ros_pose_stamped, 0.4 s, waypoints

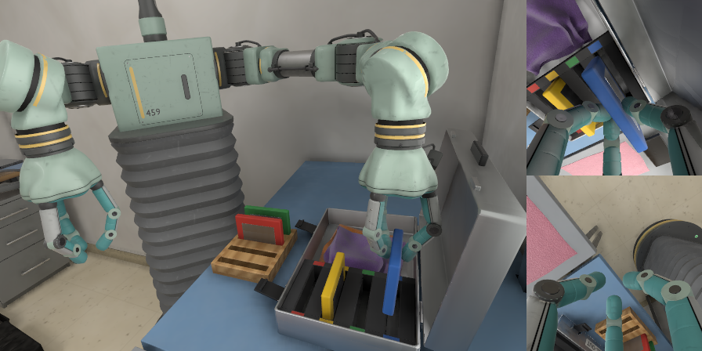R 493 -154 977, -1 0 -100, -96 28 1, 22, tips 0 -19 146, 16 10 147, -17 9 147. L 641 269 935, 8 -7 -99, 68 73 0, 9, tips 0 17 147, 6 -7 143, -7 -7 143. Base. Camera 943 16 1204, -91 23 -35, 29 95 -11
right_pose: {position: {x: 0.4927, y: -0.1537, z: 0.9765}, orientation: {x: 0.598, y: -0.801, z: -0.002, w: 0.002}}
right_gripper: {position: 0.0223}
right_thumb: {thumb_x: 0.0000, thumb_y: -0.0193, thumb_z: 0.1464}
right_index: {index_x: 0.0165, index_y: 0.0098, index_z: 0.1466}
right_middle: {middle_x: -0.0165, middle_y: 0.0094, middle_z: 0.1466}
left_pose: {position: {x: 0.6406, y: 0.2689, z: 0.9355}, orientation: {x: 0.365, y: 0.930, z: -0.021, w: 0.049}}
left_gripper: {position: 0.0087}
left_thumb: {thumb_x: 0.0000, thumb_y: 0.0173, thumb_z: 0.1471}
left_index: {index_x: 0.0061, index_y: -0.0075, index_z: 0.1434}
left_middle: {middle_x: -0.0067, middle_y: -0.0074, middle_z: 0.1433}
base: {forward: 0.0000, left: 0.0000, turn_left: 0.000}

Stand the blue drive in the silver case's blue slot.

right_pose: {position: {x: 0.4925, y: -0.1539, z: 0.9766}, orientation: {x: 0.598, y: -0.801, z: -0.002, w: 0.002}}
right_thumb: {thumb_x: 0.0000, thumb_y: -0.0199, thumb_z: 0.1465}
right_index: {index_x: 0.0169, index_y: 0.0100, index_z: 0.1469}
right_middle: {middle_x: -0.0171, middle_y: 0.0101, middle_z: 0.1467}
left_pose: {position: {x: 0.6413, y: 0.2686, z: 0.9267}, orientation: {x: 0.356, y: 0.932, z: -0.010, w: 0.059}}
left_gripper: {position: 0.0000}
left_thumb: {thumb_x: 0.0000, thumb_y: 0.0033, thumb_z: 0.1401}
left_index: {index_x: 0.0001, index_y: 0.0015, index_z: 0.1383}
left_middle: {middle_x: 0.0003, middle_y: 0.0016, middle_z: 0.1373}
